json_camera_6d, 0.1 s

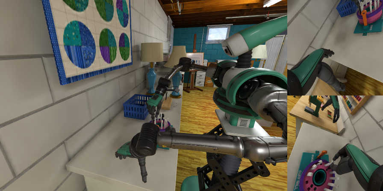R 69 129 795, 0 95 33, -70 23 -67, 5, tips 16 33 124, 16 61 126, 7 45 63, -10 43 56, -22 42 51. L -33 264 487, 0 95 33, 56 27 -79, 96, tips 15 17 120, 21 -111 122, 4 -112 123, -12 -112 118, -28 -109 99. Base. Camera 548, -1 -94 -34
{"right": {"position": [0.069, 0.129, 0.795], "rotation": [0.711, 0.227, -0.666, -0.703, 0.233, -0.671], "gripper": 0.005, "thumb": [0.016, 0.033, 0.124], "index": [0.016, 0.061, 0.126], "middle": [0.007, 0.045, 0.063], "ring": [-0.010, 0.043, 0.056], "little": [-0.022, 0.042, 0.051]}, "left": {"position": [-0.033, 0.264, 0.487], "rotation": [0.831, -0.185, 0.524, 0.556, 0.269, -0.787], "gripper": 0.096, "thumb": [0.015, 0.017, 0.120], "index": [0.021, -0.111, 0.122], "middle": [0.004, -0.112, 0.123], "ring": [-0.012, -0.112, 0.118], "little": [-0.028, -0.109, 0.099]}, "base": [0.000, 0.000, 0.000]}

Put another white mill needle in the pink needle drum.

{"right": {"position": [0.075, 0.103, 0.809], "rotation": [0.679, 0.246, -0.691, -0.734, 0.222, -0.642], "gripper": 0.008, "thumb": [0.016, 0.031, 0.124], "index": [0.015, 0.063, 0.126], "middle": [0.007, 0.045, 0.065], "ring": [-0.010, 0.042, 0.058], "little": [-0.022, 0.041, 0.052]}, "left": {"position": [-0.032, 0.264, 0.487], "rotation": [0.831, -0.184, 0.524, 0.556, 0.269, -0.787], "gripper": 0.096, "thumb": [0.015, 0.017, 0.120], "index": [0.021, -0.111, 0.122], "middle": [0.004, -0.111, 0.123], "ring": [-0.013, -0.112, 0.119], "little": [-0.028, -0.109, 0.099]}, "base": [0.000, 0.000, 0.000]}
